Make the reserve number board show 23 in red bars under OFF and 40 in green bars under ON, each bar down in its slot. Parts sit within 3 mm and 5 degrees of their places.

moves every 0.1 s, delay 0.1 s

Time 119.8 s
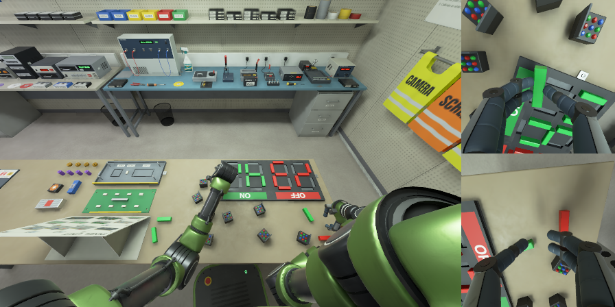C549 R615693311500600501503501400030t500475646i512523646m488523647e542662253 L491692359499600499477500597013t500516644i512486647m488486647e459656267

R500509470 L521520505501514498500
R500509482 L510517502
R500507491 L502510500500502499500
hold
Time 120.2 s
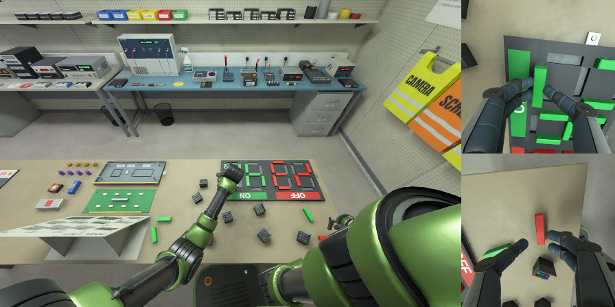C549 R615696299500600500503500400030t500475646i512523646m488523647e537661253 L501699362500600500498500600013t500516644i512486647m488486647e461654269

R500501498500501500500
R499499499
hold
hold
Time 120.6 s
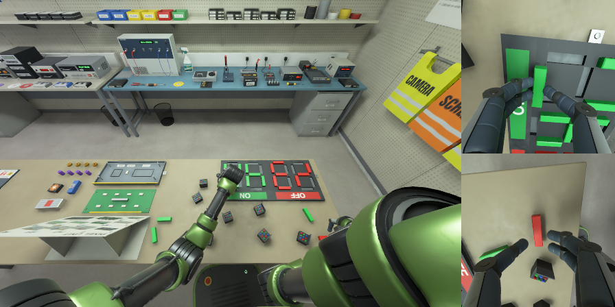C549 R615697298500600500502500400030t500475646i512523646m488523647e536661253 L502700362500600500499500600013t500516644i512486647m488486647e461654269

R500513500 L499506500
R500526500t500501500 L499512500499500500500
R499532499t500504499i500498500m500497500 L499516499
R499526499t500504500 L500515499499500500500t500493498i500507497m500507497
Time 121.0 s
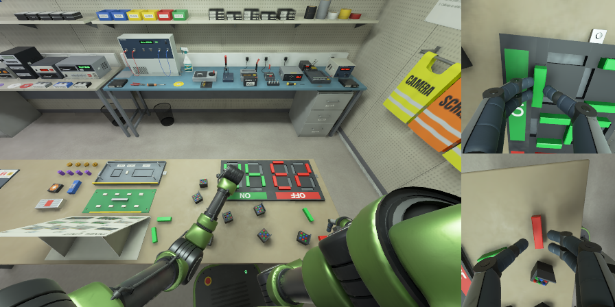C549 R615701298500600500502500400030t500475646i512523646m488523647e536661253 L502702362500600499499501600013t500516644i512486647m488486647e461654269

R499517499t500505500i500496500m500495500 L500511499t500498499i500502499m500502499
R499509499t500504500i500496500m500495500 L500507499t500501500i500499500m500499500
Rt500505500i500496500m500495500 Lt500502500i500498500m500498500
Rt500505500i500496500m500495500 L499499499t500503500i500497500m500497500
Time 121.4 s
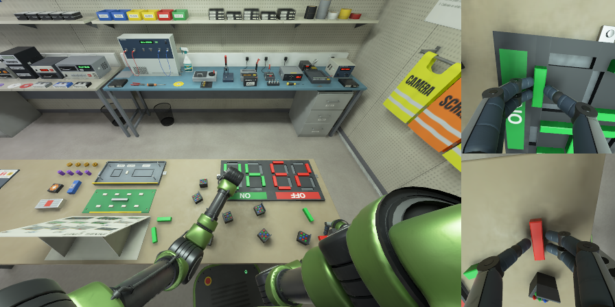C549 R615708298500600500502500400021t500481645i512519646m488519647e534661252 L502706362500600498499502600015t500517645i512485647m488485647e461654269

R500494499t500505500i500496500m500495500 L499493499t500504500i500496500m500495500
R500486499t500499500i500496500m500499500 L497484498500499500500t500506500i500493500m500493500
R500472500t500503499i500499500m500498499 L489472492500494500500t500504501
R499460505t500507497i500496499m500494498 L477465484500488500500
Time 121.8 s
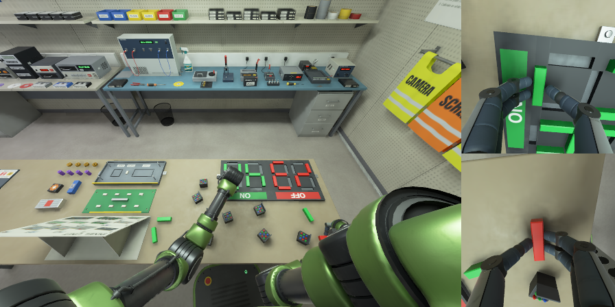C549 R615707298500600500502500400016t500483646i512516647m488516647e535661252 L502705362500600498499502600024t500521645i512481647m488480647e461654269

R498457524t500513495i500494497m500491497 L462468473500479500500
R498461545i500492497 L449476465500471501500
R498474564m500490496 L441487459500466501500
R498487575t500511496i500491497 L438494457500464501500
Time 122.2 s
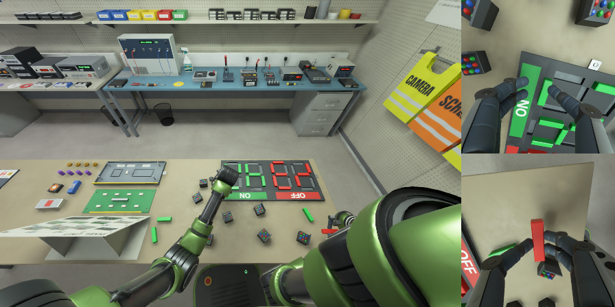C549 R615694305500600500502500400013t500485645i512516646m488515647e540661253 L491694355501600499478501598030t500524646i512477647m488477647e457657263

R498496580 L437498457499464501500
R498498581 L437500457499464501500
R498499581 L437500457499464501500
R498499581 L437500456500464502500
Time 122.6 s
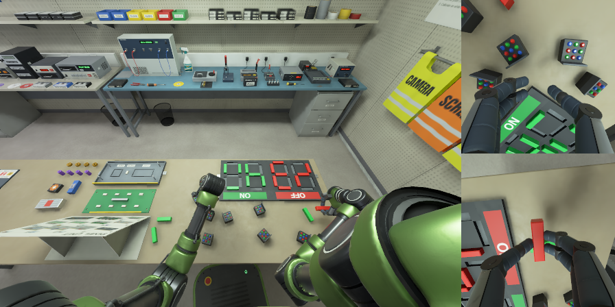C549 R614691332500600499502499400013t500485645i512516646m488515647e553662260 L470693341501600499440501580030t500524646i512477647m488477647e449661250

R498499581 L436500456500464502500
R498499581 L436500456500464502500
R498499581 L436501456500463501500
R498499581 L437501456499463501500
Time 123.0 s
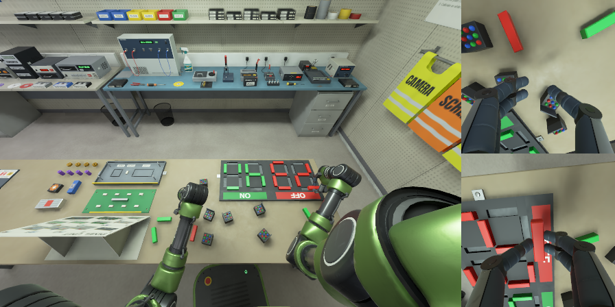C549 R614691360500600499502499400013t500485645i512516646m488515647e565660276 L449693326500600500412501548030t500524646i512477647m488477647e444662238

R499500581 L437501456499464501500
R499502580 L437500457500464501500
R499506574 L439501458500464501500
R499509567 L443503460500464501500
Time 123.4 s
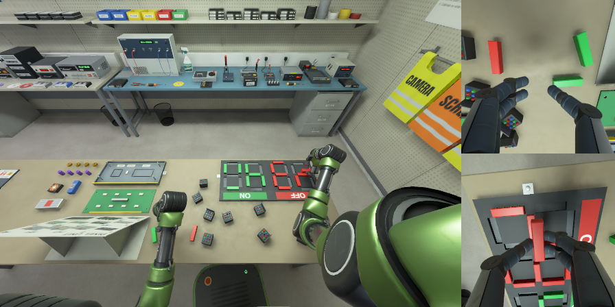C549 R613691388500600499502499400013t500485645i512516646m488515647e572652296 L428693311501600500400501508030t500524646i512477647m488477647e443662227

R499514553 L451506466499467501500
R500518539 L461509473499471501500
R501519523 L474511482499480501500
R501516511 L484511489500489501500
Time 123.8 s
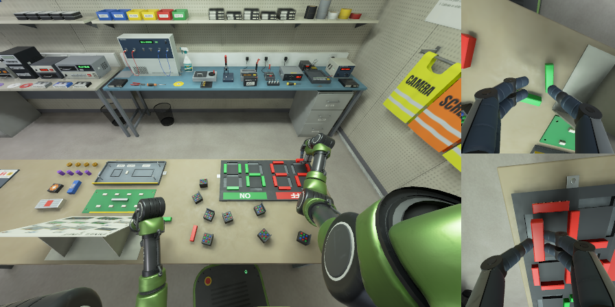C549 R612696408500600499502499400013t500485645i512516646m488515647e576641312 L411694299501600500405500469030t500524646i512477647m488477647e446661223

hold
L497503497
hold
hold
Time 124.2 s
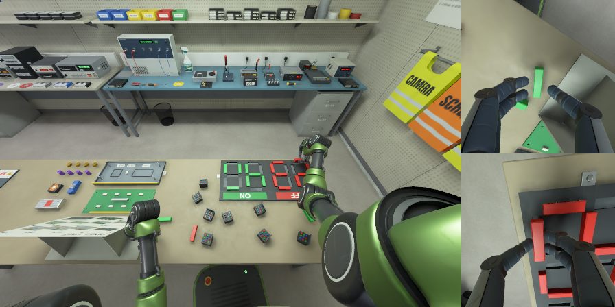C549 R612700411500600500502500400013t500485645i512516646m488515647e577639314 L407697296500600500409500460030t500524646i512477647m488477647e447661223

hold
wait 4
R499505499499499500500 L499514498500499500500
R499512499499498500500 L499528498t500499500
R499516499 L499533498t500496499i500503499m500503499
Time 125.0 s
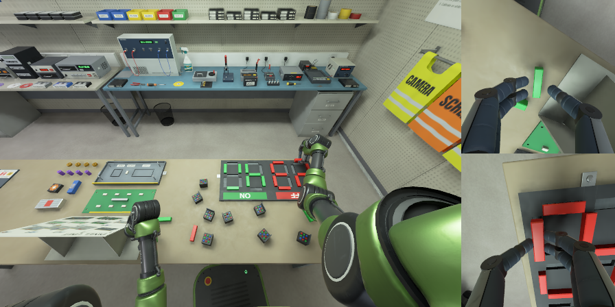C549 R612700411500600500502500400013t500485645i512516646m488515647e577639314 L407698296500600500409500459030t500524646i512477647m488477647e447661223

R499516498t500508497i500493497m500492497 L499527498t500496500i500503500m500503500
R499511498t500503499i500498499m500497499 L499517499t500495500i500505500m500505500
R499507498t500499500i500501500m500501500 L500510499t500496500
Rt500498500i500502500m500502500 Lt500495500i500504500m500504500
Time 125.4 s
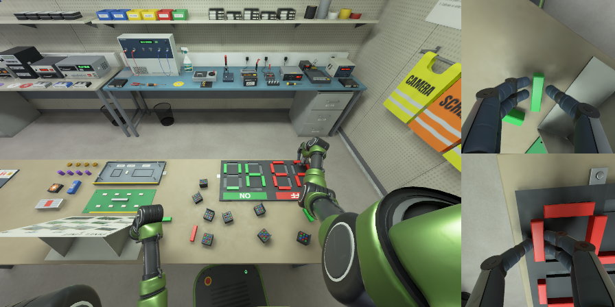C549 R612706411500600499504499400014t500485645i512516646m488515647e577638315 L407708296500600499409499459023t500520645i512480646m488480646e448661221

R499499499t500497500i500503500m500503500 Lt500495500i500505500m500505500
R499493499t500496500i500504500m500504500 Lt500495500
R499487498500499500500t500494500i500505500m500506500 L499499499t500499500i500501500m500501500
R499480497500494500500 L499494499t500496498i500503499m500503499
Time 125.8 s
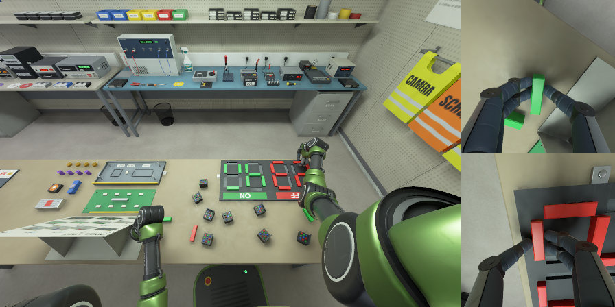C549 R612706411500600499504499400020t500482645i512519646m488518647e577638315 L407709296500600500409499459015t500516646i512483647m488483647e448661221

R499477494500488500500t500496500 L499487499t500491496i500506497m500506497
R499477489500476500500 L500475499501499499500t500488495i500509497m500509497
R498480483500466500500 L502466500502498500500i500509497m500509497
R497483479501458500500 L508461504507496503500
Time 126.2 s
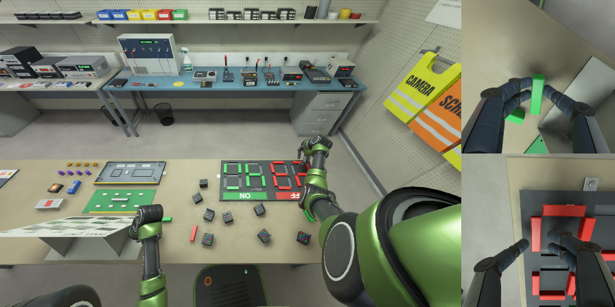C549 R612700409500600499516499401030t500476645i512523646m488523647e578639314 L407705296500600500409500459014t500514645i512484646m488484646e448661221

R497486476502455500500 L516462509513493506500m500509497
R496488475503453499500 L524468515521490506500
R496490474504453497500 L530475519526488504500
R495491473505454495500 L534481521529486499500
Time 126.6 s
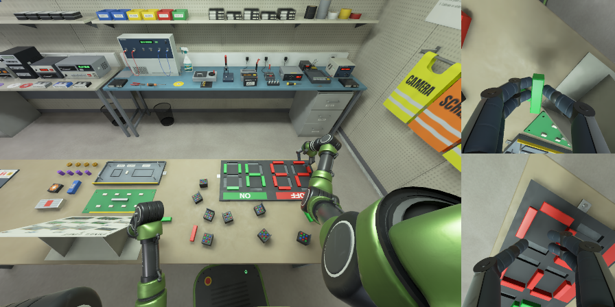C549 R611695402501600501563500422030t500476645i512523646m488523647e580640311 L412692299494599513412501452013t500514645i512484646m488484646e447661219

R495491473506455493500 L535485522529485495500
R495491472508455491500 L535490523527483490500
R495492472509456488500 L534493524525482486500
R495492472511458484500 L534496525522481482500
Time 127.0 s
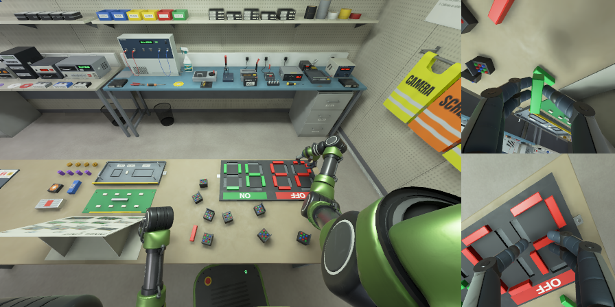C549 R610692393506599511594498466030t500476645i512523646m488523647e580644307 L423687308491590543422521441013t500514645i512484646m488484646e444659212

R495492472512461481500 L534497525519481480500
R494492471514464477500 L535498525516481477500
R494493471515466474500 L535499525513480475500
R494494471513466471500 L534499525510479474500
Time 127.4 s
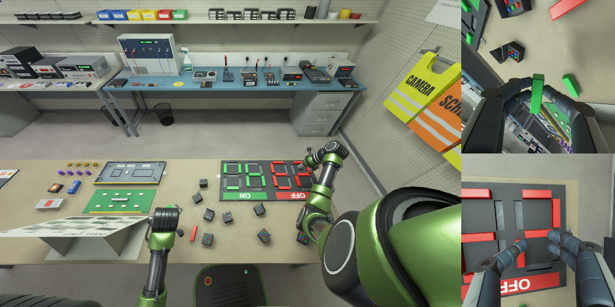C549 R609690384517594531597479511030t500476645i512523646m488523647e574651296 L436685318497578562444550434013t500514645i512484646m488484646e442659212

R495494472510466470500 L534499525507479473500
R495495472505465470500 L535499526504479473500
R496496472501464470500 L535500526501478473500
R496498473496464471500 L535499526499478473500
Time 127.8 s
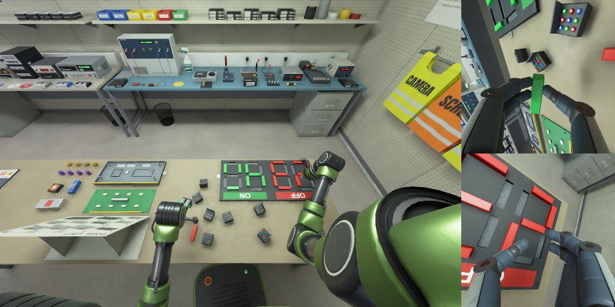C549 R608687375530579553573445541030t500476645i512523646m488523647e564659281 L448685327503571570480569431013t500514645i512484646m488484646e442661219

R496498473492464472500 L535499526496478474500
R496499473488464473500 L535499526493478475500
R496499473485464474500 L535500527490478476500
R496500474482464476500 L535501527487479478500
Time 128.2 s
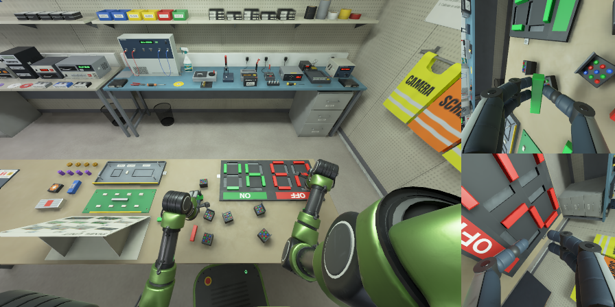C549 R607687366531573561528432567030t500476645i512523646m488523647e558661271 L460685337506572569520567428013t500514645i512484646m488484646e443662230

R496500474479464479500 L535501527484479480500
R497501474476465481500 L535502527481479482500
R496502474473465484500 L535502528478480485500
R497503475471466487500 L535503528476480488500
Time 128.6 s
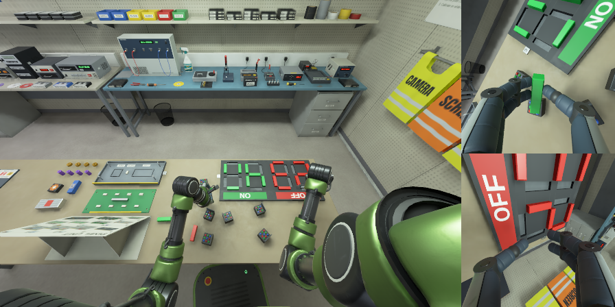C549 R606687359526577558484445582030t500476645i512523646m488523647e555662266 L471686345508580560549549428013t500514645i512484646m488484646e445662246

R497504476470466490500 L536504528475481491500
R497504476470465493500 L536505528474480494500
R497505475471464496500 L536505528475479496500
R497505474474462498500 L536504527477476498500
